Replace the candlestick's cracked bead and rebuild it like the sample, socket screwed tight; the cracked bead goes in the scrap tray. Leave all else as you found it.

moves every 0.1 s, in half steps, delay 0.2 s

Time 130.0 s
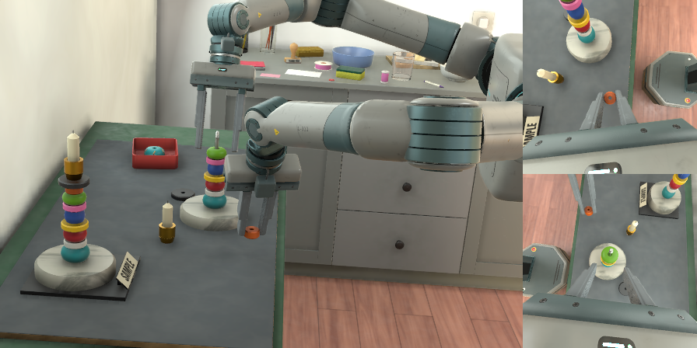C521 R483653675496592461400499509067e544589765 L503667623492592538598500519028e566588538

R430596543500500500500 L468384582
R441580534499500502503 L467384584e457436577
R459556525 L466386588
R475536519 L464396594
R488518511 L460420601
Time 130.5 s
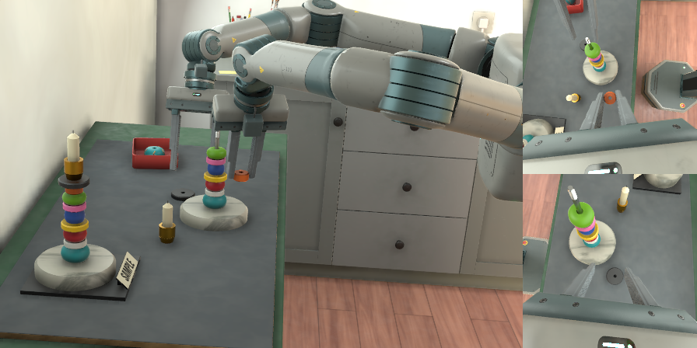C521 R469671685497592461400500509070e541602761 L496645638493592538598500519028e558575551

L457448604
R499502502 L458476600
L464496589e452494586
L475504567
L484504545
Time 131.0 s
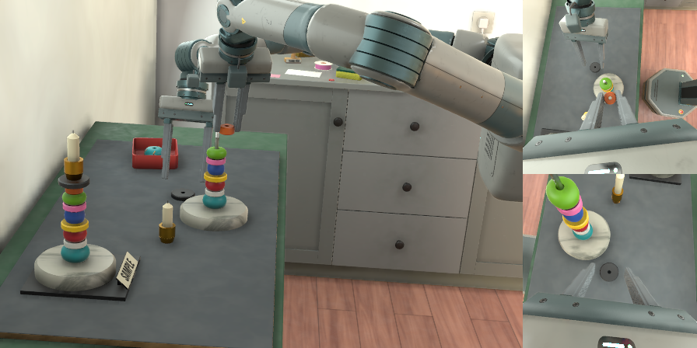C521 R467675687496592461400500509070e540604761 L487633657493592538598499519028e548570569

L492502525
hold
hold
hold
hold
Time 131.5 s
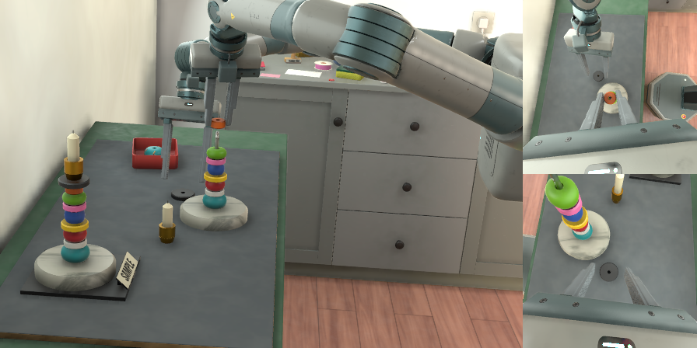C521 R467675687496592461400500509070e540604761 L484634664493592538598500519028e546569574

hold
hold
R503498499
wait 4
L502506501
R502500501 L502514501
R502508501 L503526499
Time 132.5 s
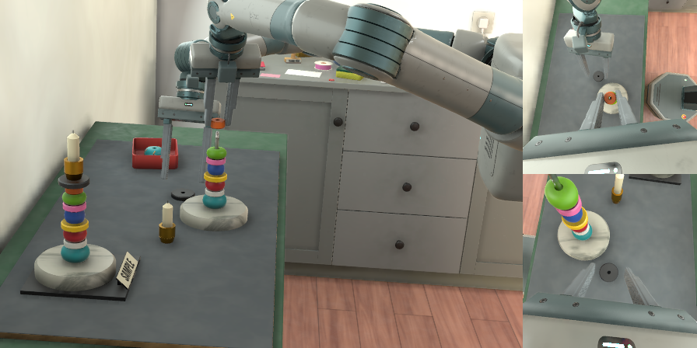C521 R466675686496592461400500509070e540604760 L484634664493592538598500519028e546569574

R502520501 L503534499
R502532501 L502542501
R502540501 L502546501
R502536501 L504542501
R504528501 L504530501
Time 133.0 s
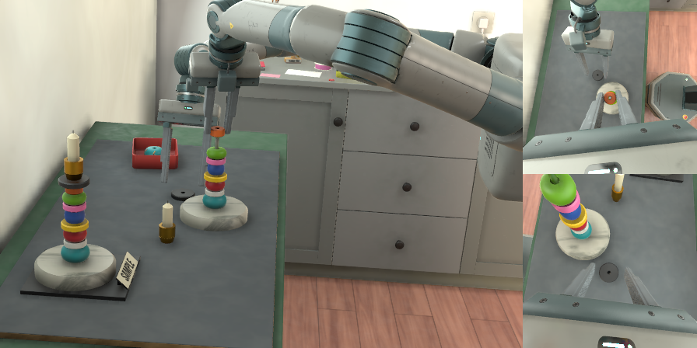C521 R466678686496592461400500509070e540607760 L484640664493592538598500519028e545573573

hold
L502506501
R502500501
R502500501500500500476 L502500501499500502519
hold
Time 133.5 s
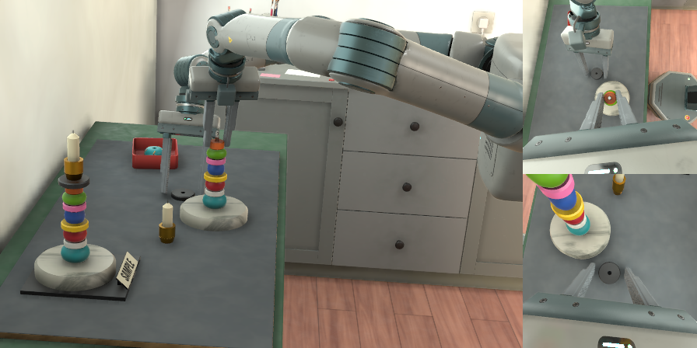C521 R466683686496592461400500509070e540609760 L484645664493592538598500519028e544575573

hold
hold
R504496501500500500493 L503496499
R504482501500500500504 L506496487
R504462501 L508496467e510498482
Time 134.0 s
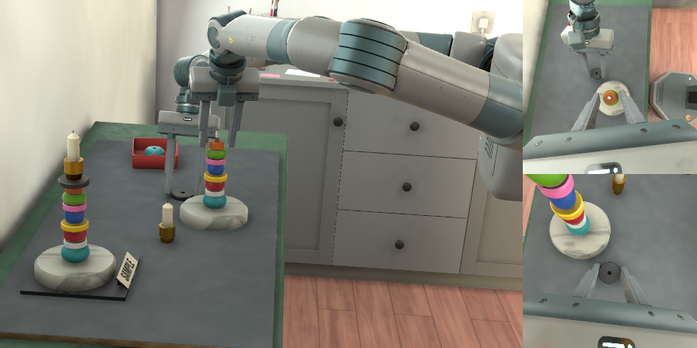C521 R466683686496592461400500509050e540609760 L484645664492592538598501519047e544574573

R505426497 L506500433496498499500
R509394492 L501506404490498497504
R516372482 L475524394478496495500
R523362474 L447542395469492492504
R527360469 L424558409459490491500
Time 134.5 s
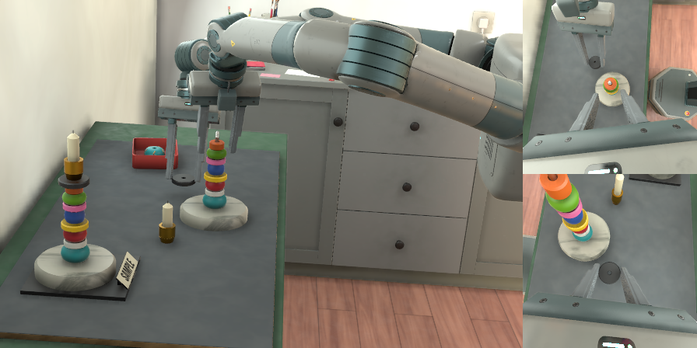C521 R467669685496592461400500509050e540601760 L484646651493594534598500520051e548574566

R529360467e508420473 L412564420455490490500
R532360464 L416560434457492491500
R537366455 L429550444463492492500
R550392442 L450534459472494495500
R559424426 L469520473480496498500e475516561
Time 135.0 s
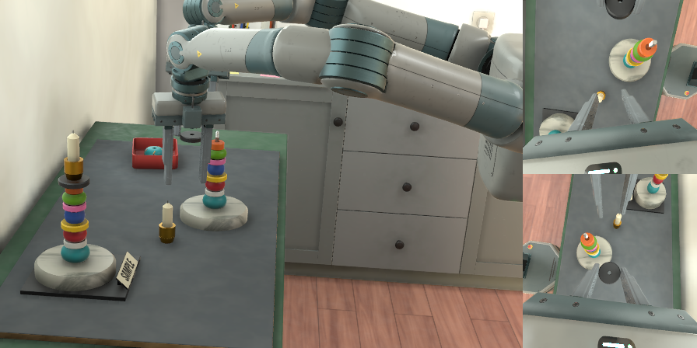C521 R471645679496592461400500509050e542588758 L469657637498599511597499525055e541577577

R562462423 L485510487e484510539
R559486426 Le490504526
R545502443
R531504462
R519502481
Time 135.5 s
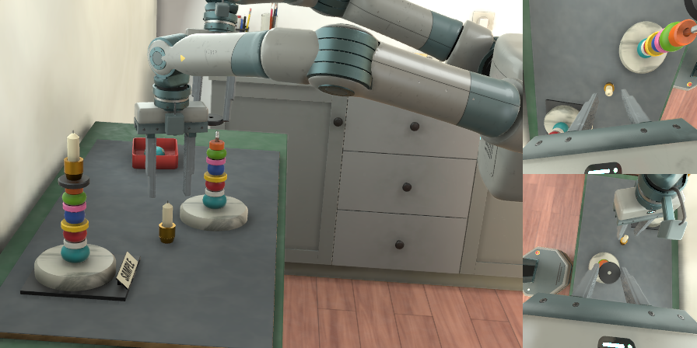C521 R483633664496592461400500509050e544578752 L464661632500600500596500527055e536580587

hold
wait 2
L502498501
hold
L502500501
L502512501
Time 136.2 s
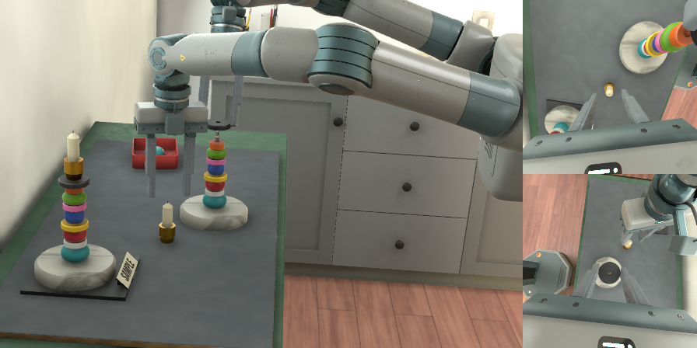C521 R485634661496592461400500509050e544578751 L464661632499600500596501527055e536580588

R501500503 L502530501
R502508501 L502558501
R502518501 L502582501
R502528501 L502592501
R502534501 L502586501e482550511
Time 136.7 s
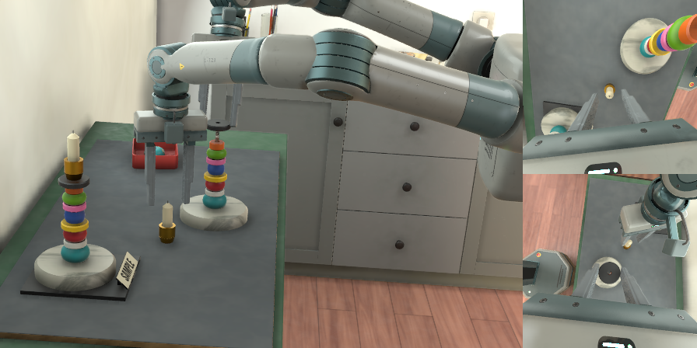C521 R485635661496592461400500509050e544578752 L464668632500600500596500527055e535584587

R504532501 L501566503500500500500
R504526501 L501542503
R504516501 L502522501
L502508501
hold
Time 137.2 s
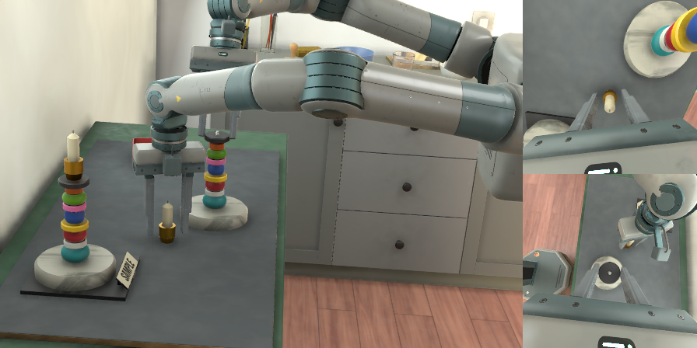C521 R484641661496592461400500509050e543581752 L463681632500600500596500527055e533590588

R503498503500500500519 L502498501500500500460
L504498501500500500460
L504498501500500500460
L503498503500500500490
R503498503 L503496503500500500490
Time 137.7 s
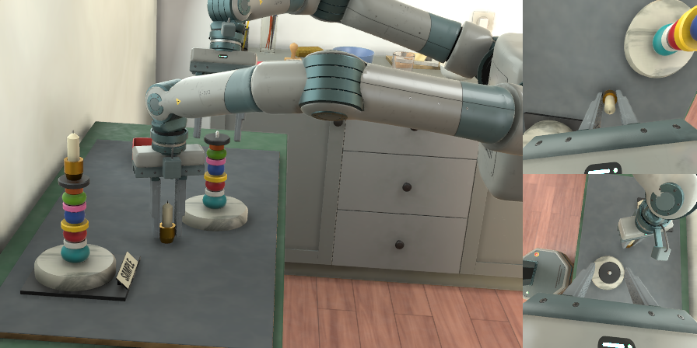C521 R485641661496592461400500509069e543581752 L463682632500600500596500527031e533590588

R503498516 L503484503500498500490
R506498535 L503464503
R507502563496500501500 L505430504500496500500
R511510585491500501496 L508400509500494500500e510454509
R512534581480500502500 L515378519500492500500e512440514
R509558564470500503495 L522368530500490500500e515432519
R507580538461500503500 L526364537500488500500e516432524
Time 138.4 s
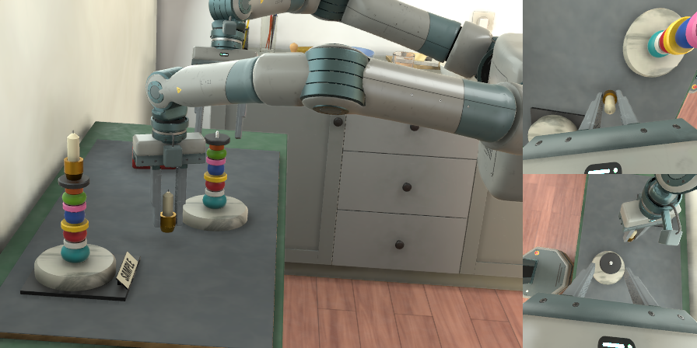C521 R485643671496591459400500509065e545584765 L464672632500600500596500529031e535584588

R504590520457500503500 L529364541500488500500e517434526
R505584512459500504500 L531366541500488500500e515436532
R504572508463500503497 L534368546500488500500e518438535
R505550506474500502500 L541384557500488500500e517442539
R503532503483500501500 L550406568500490500500
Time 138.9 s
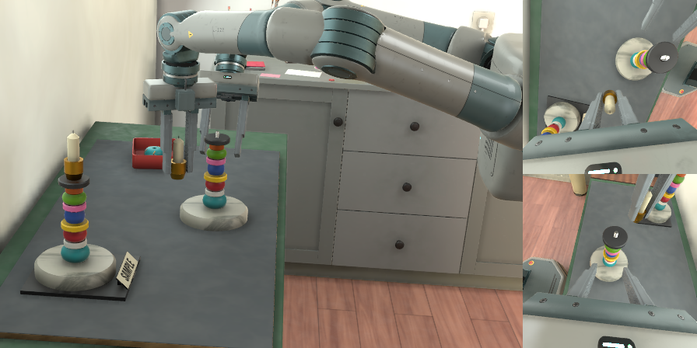C521 R486658677494578437400500509057e548604783 L468646640500600500593500537031e539569591

R502516501 L559442579498492499500
R503508499496500501500 L563472587500492500500
L560494584
L552502575500494500500
L540504554e499492529
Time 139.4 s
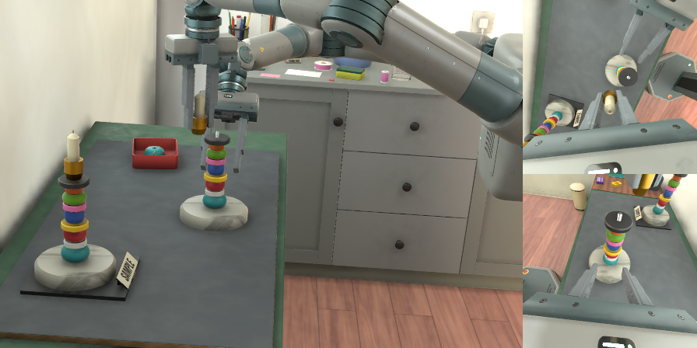C521 R486664678494571430400500509057e550611787 L478632654500600500590501543031e542560597

L528502536e499494525
L517500518
hold
L506498502
hold
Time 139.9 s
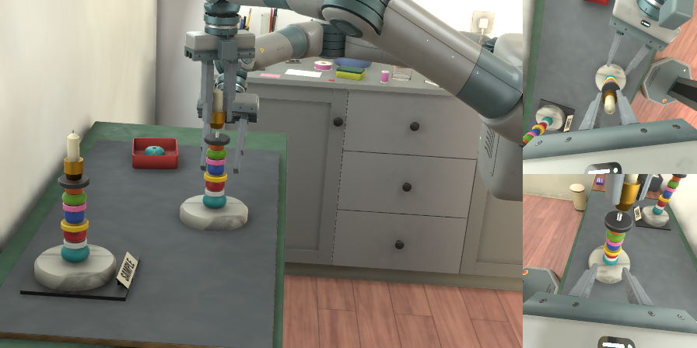C521 R486664678494571430400500509057e550612787 L484633663500600499589501545031e543558601

hold
R501508490
R500522479 L502498501
R499544464 L502504501
R499560456e480532458 L503510499
R499562462 L503516499
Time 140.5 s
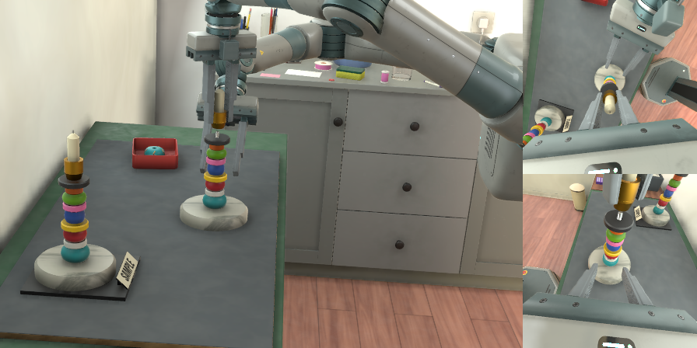C521 R486667675494571430400500509057e548613785 L485633663500600500589501545031e543558601

R500552473 L504516499
R502538488 L504516499
R503526497 L504512501
hold
hold
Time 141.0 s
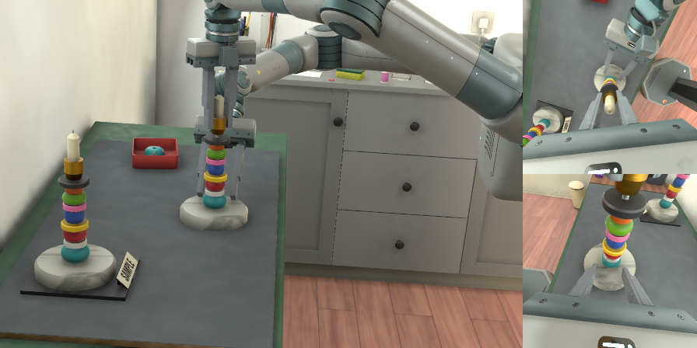C521 R485676670494570429400500509057e547618780 L485636663500600499589501545031e542560600

hold
L504502501500544500500
L504502501500590500500e487526494
L504502501500626500500
L502502501500642500500
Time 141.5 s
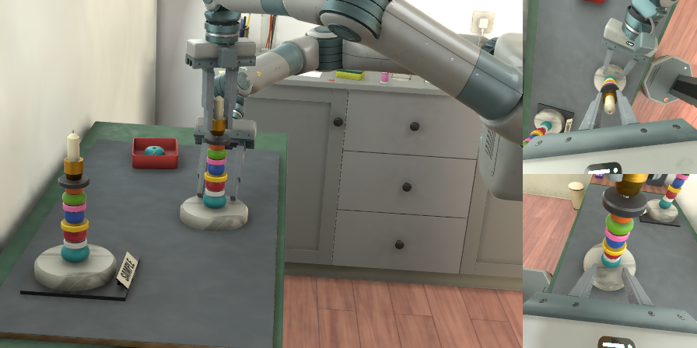C521 R485676670493570429400500509057e547618780 L485636663500600500596500529031e541561600

L504502501500648500500e483536493
L502502501500650500500
L502502501500650500500
L501502503500650500500e485536495
L501502503500650500500
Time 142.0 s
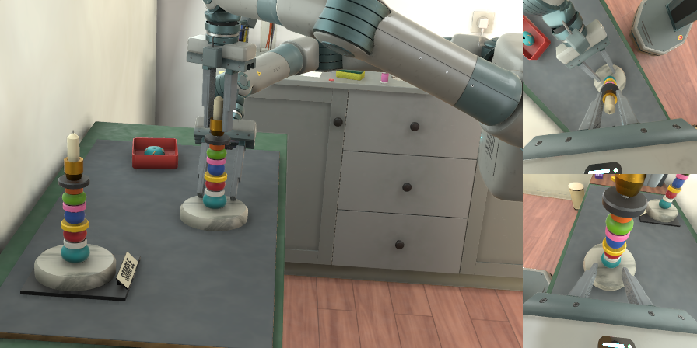C521 R485676670493570429400500509057e547619781 L485637663500600500578500437031e539568597

L501502503500650500500e485532500
L501502503500650500500
L501502503500650500500e487530500
L501502503500650500500
L501502503500650500500
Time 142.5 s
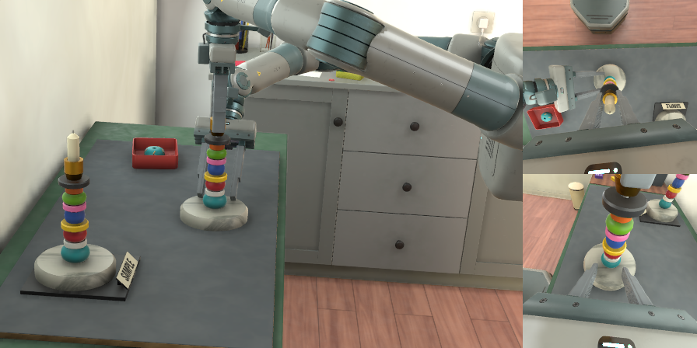C521 R485676670493570429400500509057e547618780 L485637663500600500488500401031e536573595

L501502503500650500500e489530503
L501502503500650500500
L501502503500650500500e490526505
L501502503500650500500
L501502503500652500500e492522506
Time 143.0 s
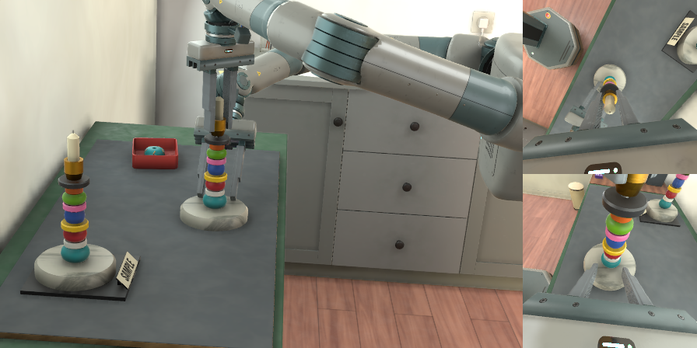C521 R485676670493570429400500509057e547618781 L485637663500600500410500457031e535578595

L501502504500652500500
L501502504500650500500
L501502504500650500500e492522506
L501502503500650500500
L501502503500650500500
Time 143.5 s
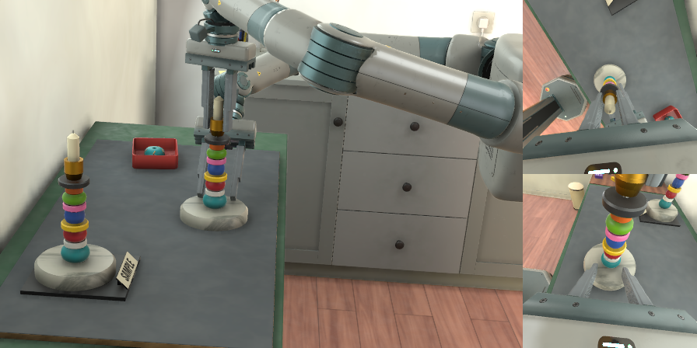C521 R485676670493570429400500509057e547618781 L484637663500600500415500553031e534582595

L501502503500650500500e494520505
L501502503500650500500
L501502503500652500500e497516503
L501502503500652500500
L501502503500650500500
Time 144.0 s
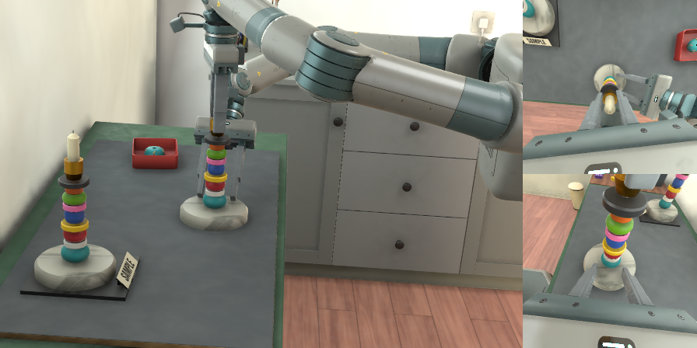C521 R485676670493570429400500509057e547618781 L484637663500600500500500600031e533585595

L501502503500642500500e494518506
L501502503500606500500
hold
hold
hold
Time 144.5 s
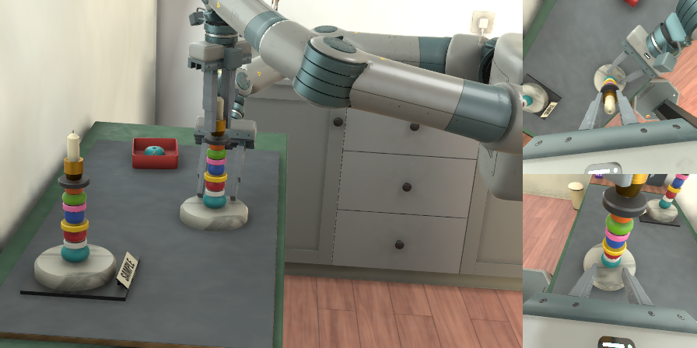C521 R485676670493570429400500509057e547618781 L484637663500600500574500568031e532588595

hold
hold
L501504503500502500512
hold
hold
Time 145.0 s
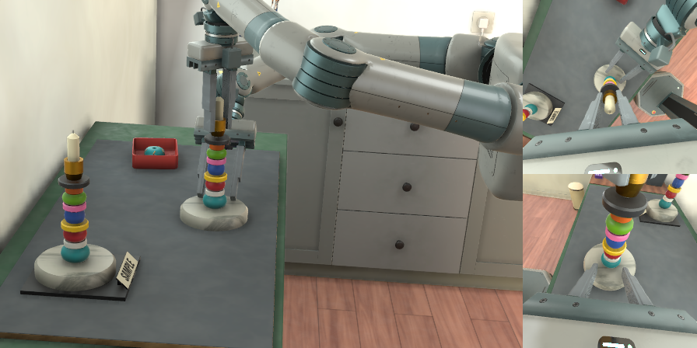C521 R485676670493570429400500509057e547618780 L484637663500600500576500565037e532588595

hold
L503498499500492500500
L503498499500454500500
L503498499500412500500e501494504
L503498499500378500500
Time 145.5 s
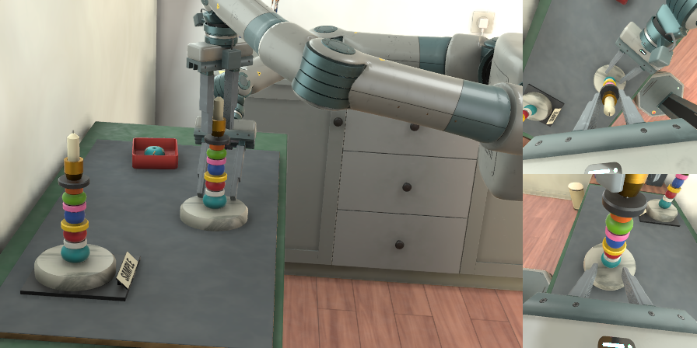C521 R485676670493570429400500509057e547618781 L484637664500600500573500569043e532588595

L500498500499362502500e503488503
L500498500499354502500
L502498501499352502500e503486505
L502498501502352501500
L503498499502352501500e504482501
